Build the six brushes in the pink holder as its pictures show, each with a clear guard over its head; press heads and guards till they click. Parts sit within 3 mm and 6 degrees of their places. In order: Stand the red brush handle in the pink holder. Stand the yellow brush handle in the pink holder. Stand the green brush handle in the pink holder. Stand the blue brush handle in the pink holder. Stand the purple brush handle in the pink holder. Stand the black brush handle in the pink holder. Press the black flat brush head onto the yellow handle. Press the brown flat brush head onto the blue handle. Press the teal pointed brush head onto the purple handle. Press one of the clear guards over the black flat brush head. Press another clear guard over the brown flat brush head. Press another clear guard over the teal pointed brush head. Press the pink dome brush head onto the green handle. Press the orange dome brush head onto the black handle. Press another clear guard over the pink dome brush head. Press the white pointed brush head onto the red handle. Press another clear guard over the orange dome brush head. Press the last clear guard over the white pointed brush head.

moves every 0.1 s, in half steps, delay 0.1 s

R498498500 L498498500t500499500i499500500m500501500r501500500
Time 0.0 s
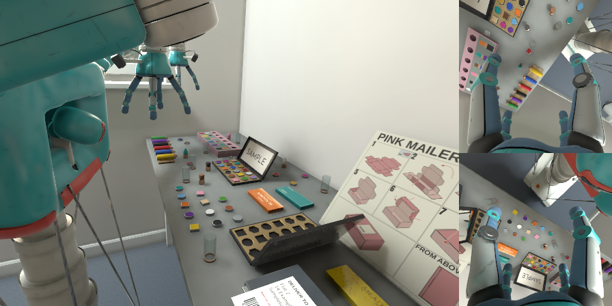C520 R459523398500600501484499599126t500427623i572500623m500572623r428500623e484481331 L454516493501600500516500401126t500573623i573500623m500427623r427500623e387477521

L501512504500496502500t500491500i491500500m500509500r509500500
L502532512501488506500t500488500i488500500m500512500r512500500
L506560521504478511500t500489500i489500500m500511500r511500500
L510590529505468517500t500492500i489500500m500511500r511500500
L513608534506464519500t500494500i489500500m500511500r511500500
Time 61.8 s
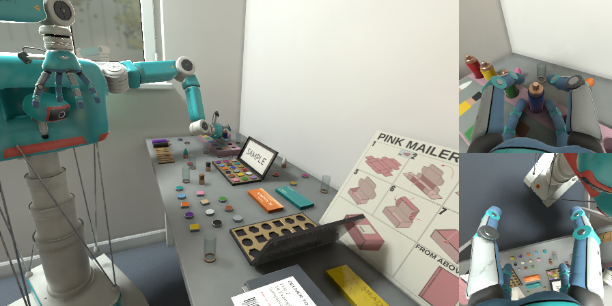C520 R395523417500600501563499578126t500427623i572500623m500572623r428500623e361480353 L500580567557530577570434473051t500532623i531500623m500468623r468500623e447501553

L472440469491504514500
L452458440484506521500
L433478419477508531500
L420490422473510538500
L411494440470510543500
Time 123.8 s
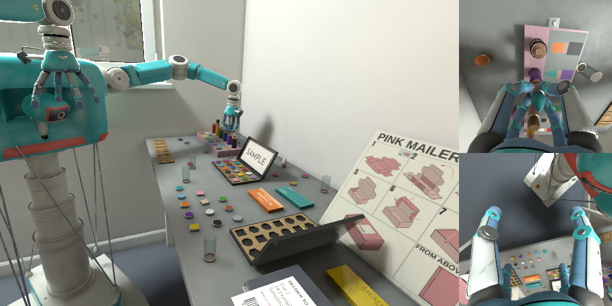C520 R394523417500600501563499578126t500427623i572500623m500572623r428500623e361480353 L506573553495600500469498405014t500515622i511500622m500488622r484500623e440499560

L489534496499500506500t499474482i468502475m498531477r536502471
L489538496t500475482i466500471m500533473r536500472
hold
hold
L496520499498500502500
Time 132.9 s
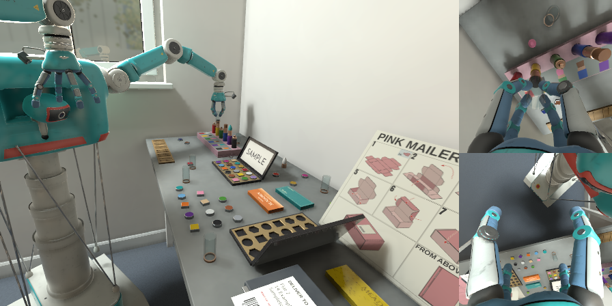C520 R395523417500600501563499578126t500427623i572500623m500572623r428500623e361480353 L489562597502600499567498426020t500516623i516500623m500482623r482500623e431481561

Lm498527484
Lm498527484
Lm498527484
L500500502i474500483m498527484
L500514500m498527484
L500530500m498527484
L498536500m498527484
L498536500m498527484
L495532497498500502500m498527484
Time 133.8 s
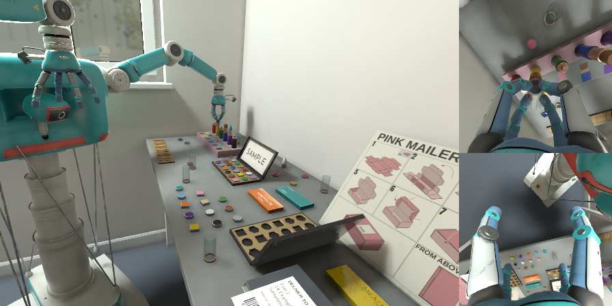C520 R395523417500600501563499578126t500427623i572500623m500572623r428500623e361480353 L489567597502600499567498426020t500516623i516500623m500482623r482500623e432484562

L493530493m498527484
L490536492497502505500t500479488i473500482m498529482r529500483
L490542492495502507500t500477486i470500479m500532478r532500479
L493544493t500475484i468500476m500535475r535500475
L495540493t500474482i466500474m500536473r536500473
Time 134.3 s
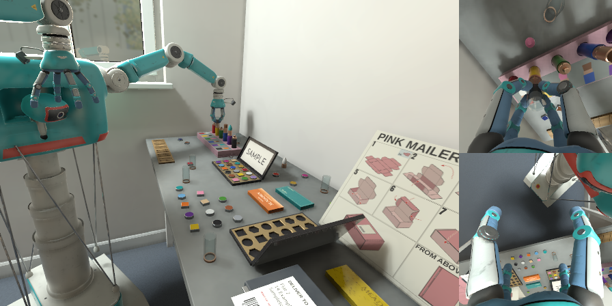C520 R394523417501600501563499578126t500427623i572500623m500572623r428500623e361480353 L488571596501600499567499426020t500516623i515500622m500483622r482500622e432486562

L495532495496500503500
L498522498
L500510502498500500500
L503500504500500498500
L503494504
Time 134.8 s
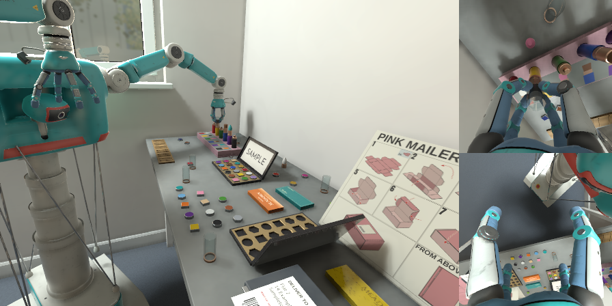C520 R395523417500600501563499578126t500427623i572500623m500572623r428500623e361480353 L489570596501600499567498426019t500516622i515500622m500483622r482500622e432486562

L500488502502500500500
L500488502t500476485i469500478m500533477r533500477
Lt500481489i475500484m500527483r527500484
hold
hold
L500496500
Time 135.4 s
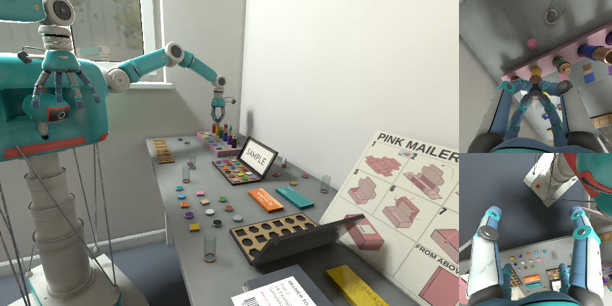C520 R395523417500600501563499578126t500427623i572500623m500572623r428500623e361480353 L489569597501600500567499426020t500516623i516500622m500483622r482500623e432485562

hold
hold
L500502502t500485492i480500489m500522489r521500489
L500506500t500495498i493500497m500508497r508500497
L498506500t500501500i501500500m500499500r499500500
Lt500502500i502500500m500498500r498500500
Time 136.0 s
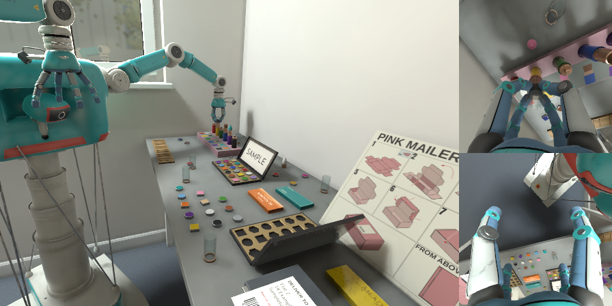C520 R395523417500600501563499578126t500427623i572500623m500572623r428500623e361480353 L489570597502600500567499426022t500517623i517500623m500482623r481500623e432485562

Lt500503499i503500499m500497499r497500499
Lt500504499i503500499m500497499r496500499
Lt500512500i512500500m500488500r488500500
Lt500512501i513500501
L500496500
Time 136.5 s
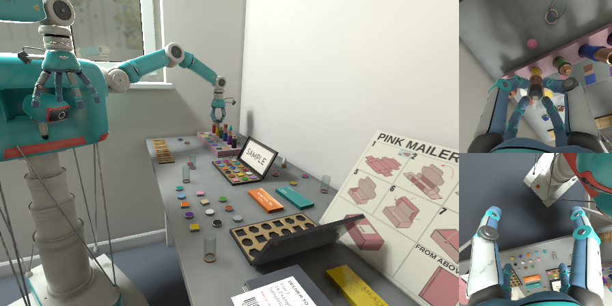C520 R395523417500600501563499578126t500427623i572500623m500572623r428500623e361480353 L489570597502600500567499426038t500526623i524500622m500474623r473500623e432485562

L500492500t500504500
L500474500i503500500m500498500
L497452496
L494436479500504500500
L491430455500510500500
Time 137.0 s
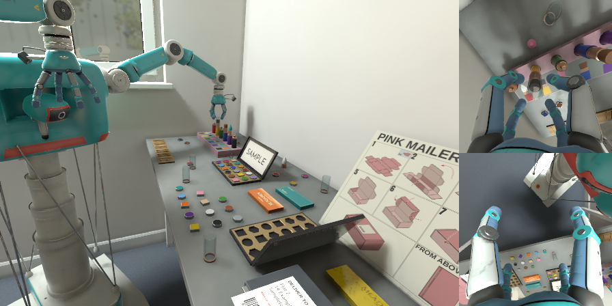C520 R395523417500600501563499578126t500427623i572500623m500572623r428500623e361480353 L489563596502600500567499425051t500532623i532500623m500468623r468500623e431482561

L485438423500518500500
L480448398500524500500
L476462387500526500500
L475474385498528500500
L477488382498528502500
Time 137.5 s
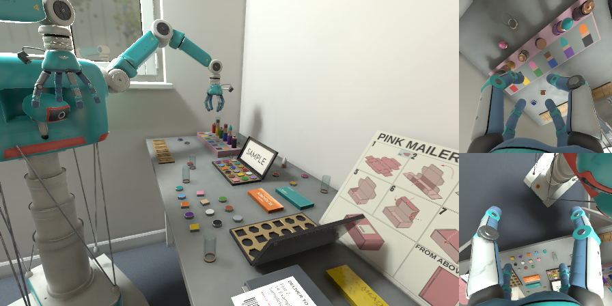C520 R395523417500600501563499578126t500427623i572500623m500572623r428500623e361480353 L484550571502600500551499414051t500532623i533500623m500468623r468500623e422464553

L477496382500528502500
L475500381500528502500e479484496
L475500383498528500500e480504522
L477500382498528500500e490520534
L477500382500526500500e507522523
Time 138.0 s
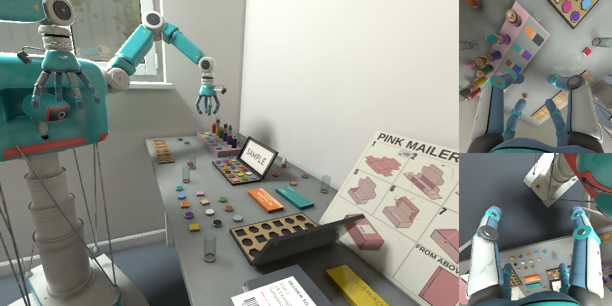C520 R395523417500600501563499578126t500427623i572500623m500572623r428500623e361480353 L477549539501600500526499403051t500532623i533500623m500468623r468500623e416457550

L479504382500526500500
L479514384500528500500
L480532388500528500500e557530489
L480546398500524500500e569548491
L485546423498518500500e561558500
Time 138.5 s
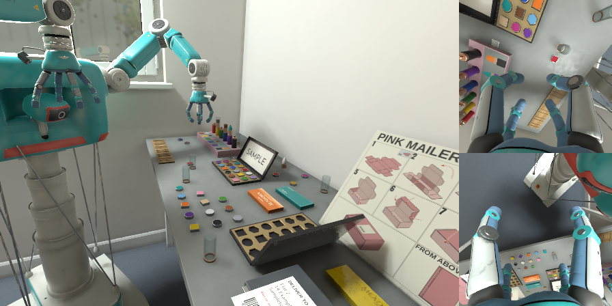C520 R395523417500600501563499578126t500427623i572500623m500572623r428500623e361480353 L471554507501600501500501400051t500532623i533500623m500468623r468500623e424463551

L490536451498512500500
L493530465498508500500e538556507
L493528467498508500500e531532490
L494530469498508500500e523492461
L492540461500510500500e527470428
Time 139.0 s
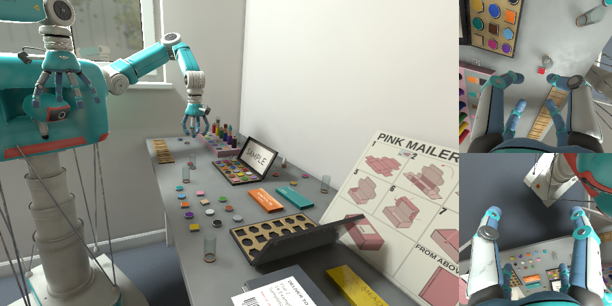C520 R395523417500600501563499578126t500427623i572500623m500572623r428500623e361480353 L469564495500600500491500400051t500532623i533500623m500468623r468500623e436476551

L489550455500510500500
L492548467498508500500
L495536485
L498518498
hold
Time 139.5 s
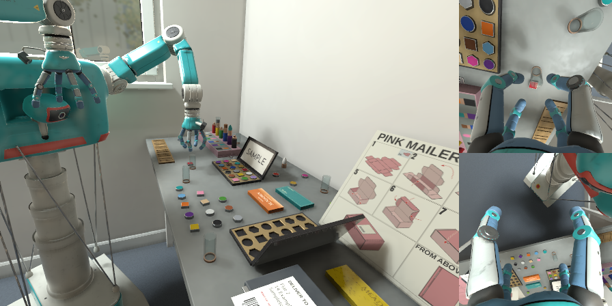C520 R395523417500600501563499578126t500427623i572500623m500572623r428500623e361480353 L468575487500600500485500401051t500532623i533500623m500468623r468500623e443472534

hold
L498498500
hold
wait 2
L498516502t500495500i495500500m500505500r504500500
L496534503
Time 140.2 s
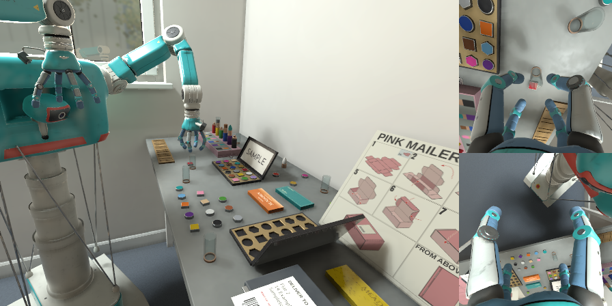C520 R395523417500600501563499578126t500427623i572500623m500572623r428500623e361480353 L468576487501600499485500401051t500532623i533500623m500468623r468500623e443472533

L494544501t500495500m500505500r504500500
L496546501500500502500t500495500i495500500m500505500r504500500
L498538500t500495500i495500500m500505500r504500500
L498524500t500495500m500505500r504500500
L498510502t500495500i495500500m500505500r504500500
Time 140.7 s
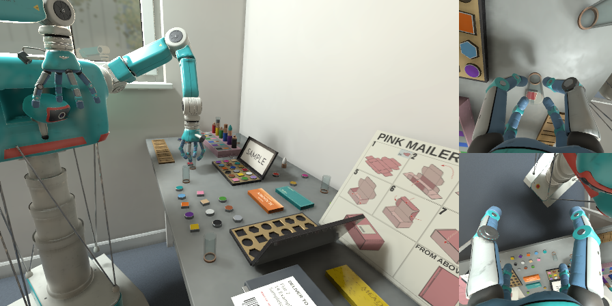C520 R395523417500600501563499578126t500427623i572500623m500572623r428500623e361480353 L467588487500600500485500401035t500524623i525500623m500475623r474500623e448475525

L498502502t500495500i495500500m500505500r504500500
Lt500495500i495500500m500505500r504500500
Lt500495500i495500500m500505500r504500500
Lt500499500i495500500m500501500r504500500
Li500500499r504500501
